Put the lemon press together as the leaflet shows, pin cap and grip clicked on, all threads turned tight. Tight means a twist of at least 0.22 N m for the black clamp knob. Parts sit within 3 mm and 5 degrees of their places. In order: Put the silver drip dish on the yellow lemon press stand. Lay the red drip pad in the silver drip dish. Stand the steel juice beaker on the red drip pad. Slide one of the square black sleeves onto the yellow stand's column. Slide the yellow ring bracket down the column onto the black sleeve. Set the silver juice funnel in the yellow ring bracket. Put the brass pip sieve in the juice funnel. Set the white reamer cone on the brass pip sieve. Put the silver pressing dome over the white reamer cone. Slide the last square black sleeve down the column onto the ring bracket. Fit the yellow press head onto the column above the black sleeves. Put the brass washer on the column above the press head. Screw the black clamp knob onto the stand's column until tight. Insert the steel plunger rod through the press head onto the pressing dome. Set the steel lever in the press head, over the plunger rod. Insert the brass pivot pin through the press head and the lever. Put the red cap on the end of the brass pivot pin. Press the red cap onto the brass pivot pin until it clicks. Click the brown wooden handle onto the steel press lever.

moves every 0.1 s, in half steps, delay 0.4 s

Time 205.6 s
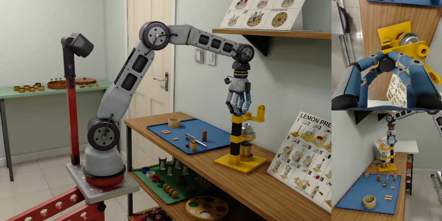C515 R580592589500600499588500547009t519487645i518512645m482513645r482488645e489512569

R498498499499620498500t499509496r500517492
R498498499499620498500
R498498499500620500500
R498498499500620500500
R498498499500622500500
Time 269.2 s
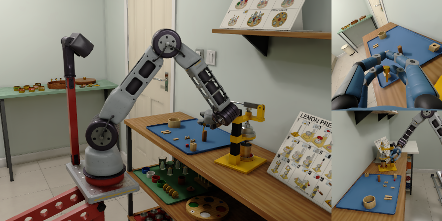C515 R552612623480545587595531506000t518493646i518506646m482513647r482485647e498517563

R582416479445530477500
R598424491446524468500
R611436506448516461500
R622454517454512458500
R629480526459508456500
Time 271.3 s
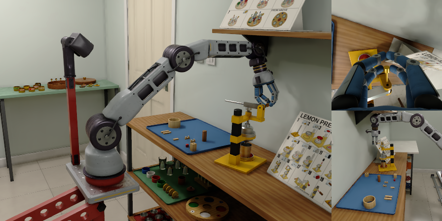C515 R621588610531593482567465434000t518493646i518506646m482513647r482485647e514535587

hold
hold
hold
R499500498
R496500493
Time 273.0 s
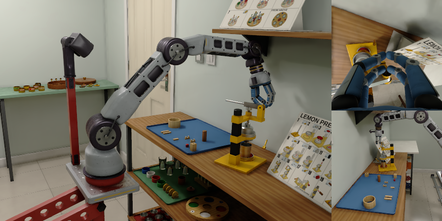C515 R614588603529594480566465433000t518493646i518506646m482508645r482490645e507528583

Rt500502499r500505500
Rt500504498i500495498m500497499r500503499
Rt500506497i500492496m500495497r500505497
Ri500492497
Rm500495498
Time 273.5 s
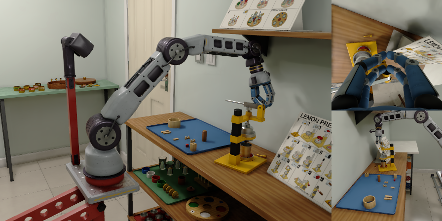C515 R614588602528594480566466434000t518493648i518507648m482506647r482492647e507528583

Ri500493497
Rt500504498
R502500501i500494497m500496498r500504498
R509500510t500498499i500500498m500501499r500499499
R518502518t500489499i500511499m500511500r500490500
R522502523t500484500i500517500m500516501r500486501
R520502519t500486500m500514501
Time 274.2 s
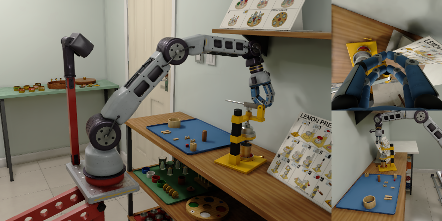C515 R614588603528594480566466434000t518494647i518506647m482505646r482493646e507528583

R512500513t500493500
Ri500503500r500497500
hold
Rt500501501i500499500
Rt500499501m500499500r500501500
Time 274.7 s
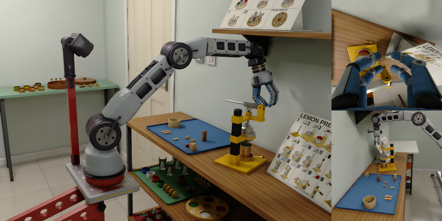C515 R618588606528594480566466434025t518479646i518520647m482519647r482481647e512533586

R504506499511504503500t500503500i500496500m500497500r500503500
R508516500528506508500i500496499m500495499r500504499
R515528495545510516500t500511496i500486495m500485495r500514495
R520536496556512520500t500501500i500499500m500499500r500501500
R520534496556512520500t500506498i500491497m500491497r500509497
R516528497549510516500t500497501i500505502m500506502r500494502
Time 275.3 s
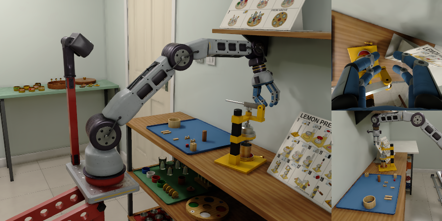C515 R618588607528594481566467432028t518478647i518521647m482521647r482479647e513534586

R510518497533508511500t500498501r500495502
R506510498516504505500m500507502
Ri500503501
hold
hold
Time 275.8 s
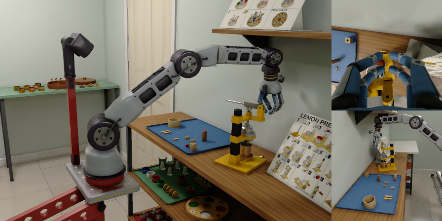C515 R622596607514597520561507421012t518485645i518512644m482512644r482488644e521540576

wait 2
R499500502 B500499500
R497500505 B500498500
R497500505 B500497500
R495500506 B500496500
R496500507 B500496500
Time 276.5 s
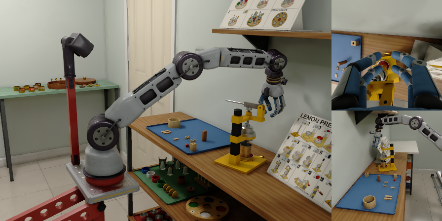C515 R623597607512596526559514421021t518482646i518518646m482518646r482482647e522541574

R495500510 B500495500
R495500510 B500494500
R493498511 B500493500
R493500512 B500493500
R492500515 B500492500
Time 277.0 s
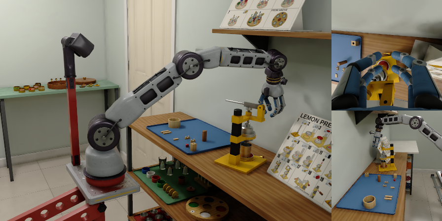C515 R623597607512596526559514421021t518482646i518518646m482518646r482482647e522540573

R492500515 B500491500
R490500516 B500491500
R490502516 B500490500
R489500518 B499489500
R489498520 B499488500
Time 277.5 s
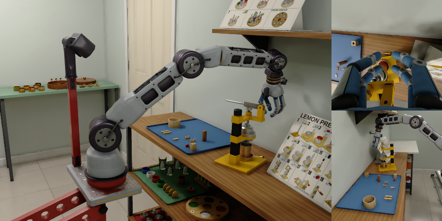C515 R623597608512596526559514421021t518482646i518518646m482518646r482482647e523539571

R487498521 B500488500
R488502522 B501488500
R487500521 B500487499
R486500523 B500486499
R484500524 B500486500
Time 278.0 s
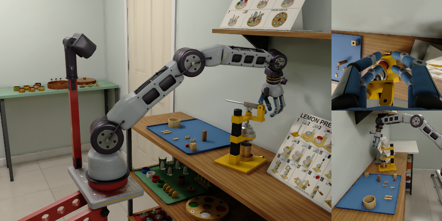C515 R623597607512596526559514421021t518482646i518518646m482518646r482482647e523537568

R485500527 B500485500
R485498526 B500485500
R487500525 B500484500
R483500528 B500484500
R482500529 B500483500
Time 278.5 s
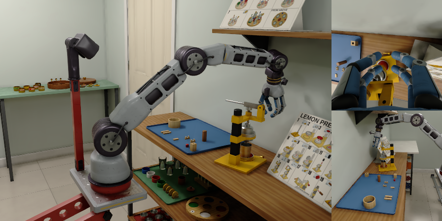C515 R623597607512596526559515421021t518482646i518518646m482518646r482482647e524535565

R483502528 B500483500
R482500531 B500483500
R483500532 B500482500
R482498531 B500482500
R482500529 B500482500
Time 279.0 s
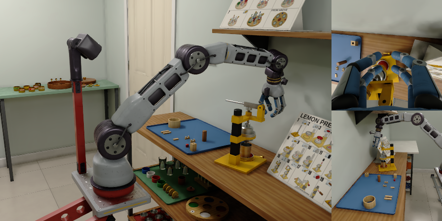C515 R623597607512596526559514421021t518482646i518518646m482518646r482482647e526533561

R481500533 B500482499
R483500532 B500481499
R482500531 B500481500
R481500533 B500481500
R481500533 B500481500
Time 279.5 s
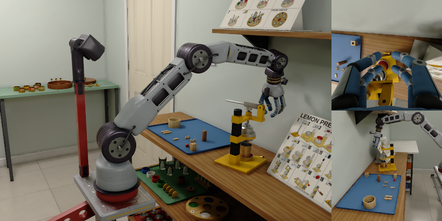C515 R623597607512596526559514421021t518482646i518518646m482518646r482482647e527531556

R482502531 B500481500
R480500531 B500481500
R481498533 B500481500
R483498532 B500481500
R481500533 B500481500
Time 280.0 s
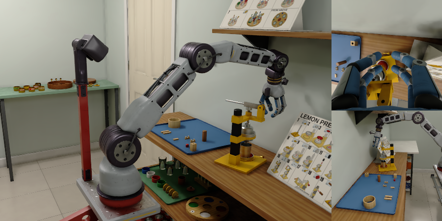C515 R623597606512596526559514420021t518482646i518518646m482518646r482482647e530531551

R480500531 B500481500
R480500531 B500481499
R483500532 B500481500
R483500532 B500481500
R483500532 B500482500
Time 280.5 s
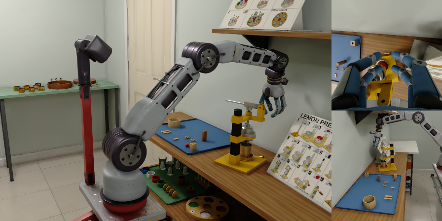C515 R623597606512596526559514421021t518482646i518518646m482518646r482482647e532530547

R482500531 B500482499
R483500528 B500482500
R482500529 B500482500
R482500531 B500483500
R483500528 B500484500
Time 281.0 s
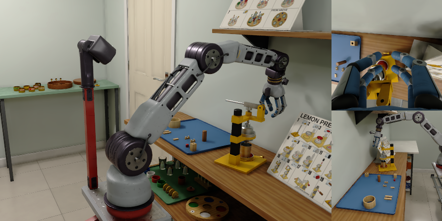C515 R624597606512596526559514420021t518482646i518518646m482518646r482482647e535530542

R485500527 B500484500
R485500526 B500484500
R485500526 B500484500
R485500526 B500485500
R485500526 B500486500
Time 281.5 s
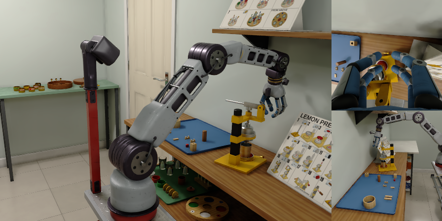C515 R624597606512596526559515420021t518482646i518518646m482518646r482482647e537530538

R486502523 B500487499
R487500521 B500487499
R487500521 B500487500
R487500521 B500488500
R489500520 B500489500
